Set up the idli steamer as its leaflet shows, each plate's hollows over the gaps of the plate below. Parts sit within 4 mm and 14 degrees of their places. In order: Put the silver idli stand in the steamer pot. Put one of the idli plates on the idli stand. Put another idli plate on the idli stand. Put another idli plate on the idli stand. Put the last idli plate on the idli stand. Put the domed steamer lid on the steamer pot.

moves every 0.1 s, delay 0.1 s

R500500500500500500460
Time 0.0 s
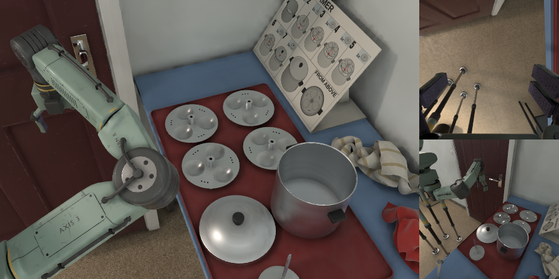C549 R421688421504600505600496509120e478646353

R507499495501502499460
R518497487504505498460
R530495478506509496460e514497461
R540493471508512495460e516497447
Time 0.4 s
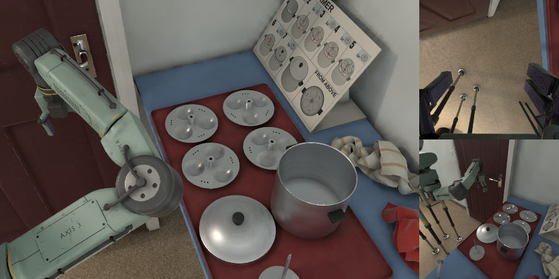C549 R426687418506599508600494504106e480646349

R544493467509513495460e515501441
R546493466509513495460e512505439
R546493466509514494460e508507439
R545493467509514494460e503508441
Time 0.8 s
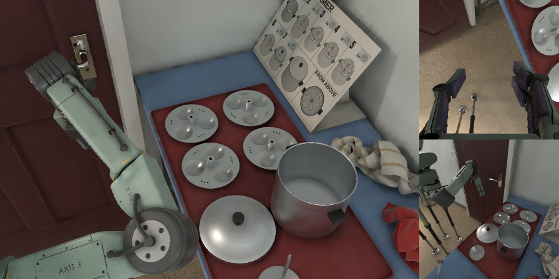C549 R442685406514597518598488486074e487647325

R545493467509513494500e500512442
R545494467508513494500e497513444
R545494467508514494500e492511443
R545494467509514494500e482501438
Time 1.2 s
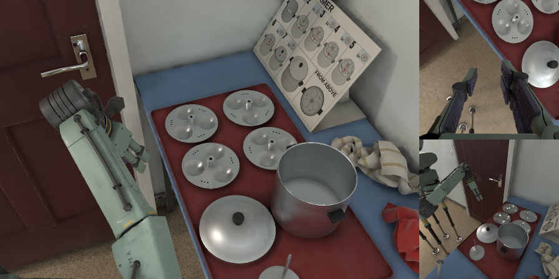C549 R464681391529592528591483463035e487652300

R545494467509513495500e479504442
R545493466509513494500e480513450
R546494466509514494500e482522454
R546495466509514494500e481523460
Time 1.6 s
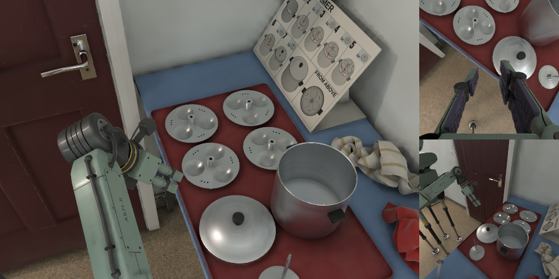C549 R483679376542584534581483443034e480656276

R545495467509514494500e481522465
R545495467509514494500e481522469
R544495467509513494500e481523473
R545496466509513494500e481523476
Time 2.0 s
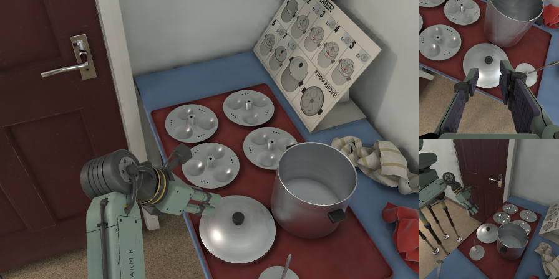C549 R500677364553577535568486428034e472666260

R545496466509514494500e483522480
R546497465509514494500e484522483
R546498466509514494500
R545499466509514494500
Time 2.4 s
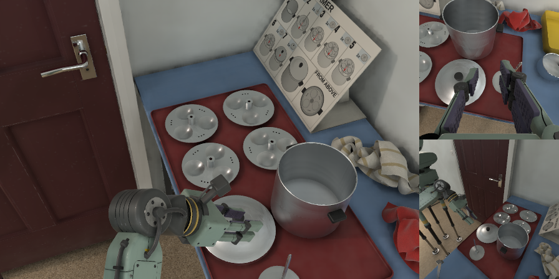C549 R522675348567566533549493413034e465676251

R539500471508512495500
R529501479506509496500
R517501488504505497500
R506501495
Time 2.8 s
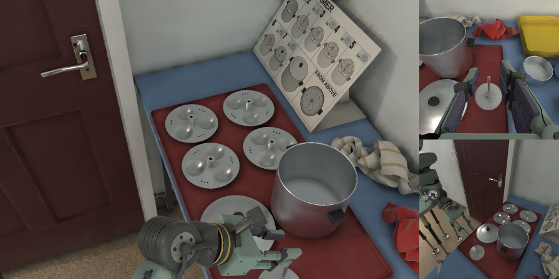C549 R537675337576559528535500406034e461684248

R501500499
hold
hold
hold
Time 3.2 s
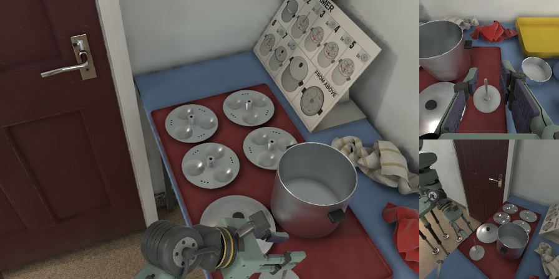C549 R538675337576558528535500406034e460685247

R502511503e500501501
R505522506
R508532508
R509534508
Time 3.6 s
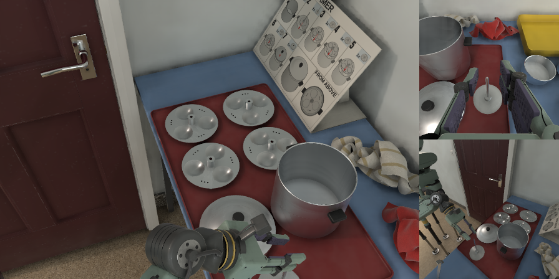C549 R539680338576558528535500406034e460687247

R508530506
R507523503500500500466
R505512501
R502506500
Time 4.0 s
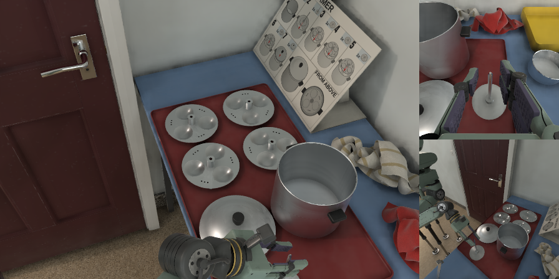C549 R543693341576558528535500406033e460694249

R500502500
hold
hold
hold
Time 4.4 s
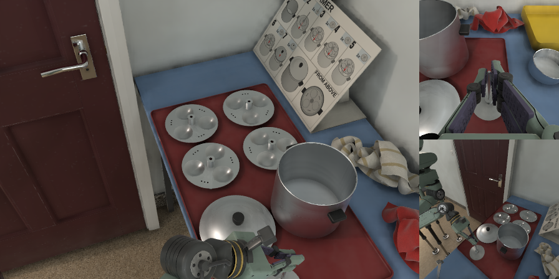C549 R543693340576558528535500406006e460695249

hold
hold
R500485501
R501470502500499501500
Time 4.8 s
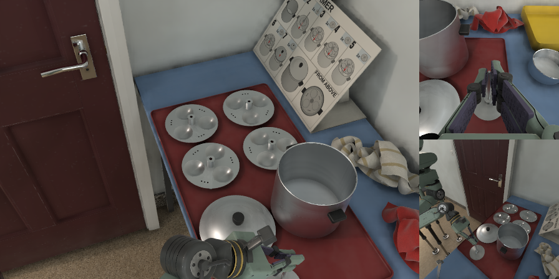C549 R543693340577558528535500406006e460695249

R502455504500498501500
R503448507500497500500
R505444513500497499500
R508446520500496499500e518461517
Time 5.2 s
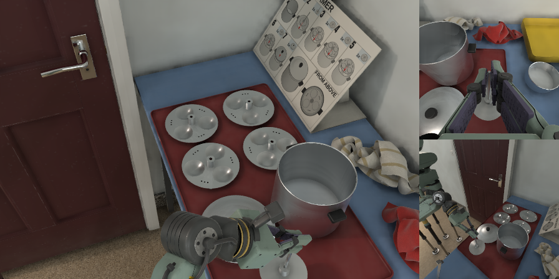C549 R544674343575559531538500407006e465684251

R512453527500497499500
R515458534501497499500
R518467542501496499500
R520477546500496499500
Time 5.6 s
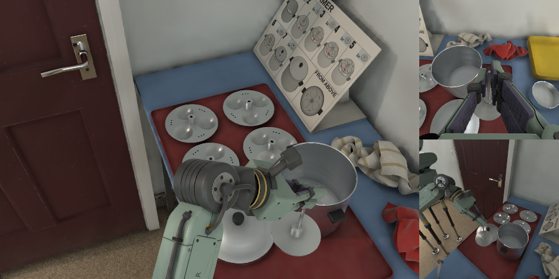C549 R549654356573559535543500409006e474668262

R521486550500497499500
R522494552500497499500e519486542
R522501552500497499500e516490541
R521505549501497499500
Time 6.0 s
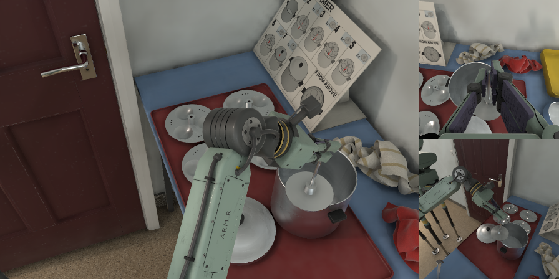C549 R558649377571559538547500412006e483660280

R517507540501497499500
R513507527
R507505514
R502503504
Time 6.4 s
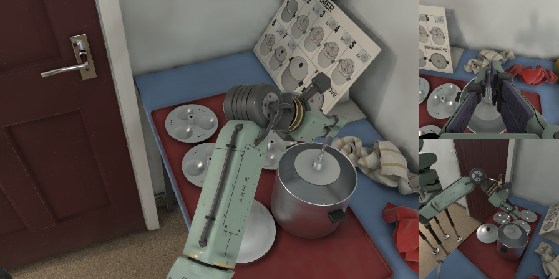C549 R564651392570558541550500413006e488659295

hold
hold
hold
hold
R500512500
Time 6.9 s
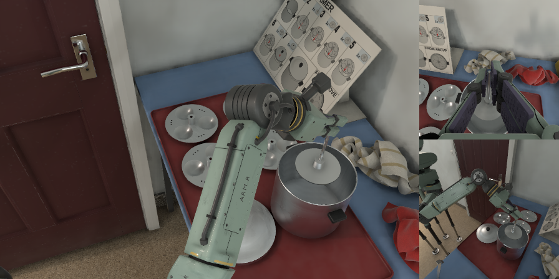C549 R565652393570558541550500413006e488660295

R500525500
R500538500
R500545499e500524488
R499549499499500500500e499526488
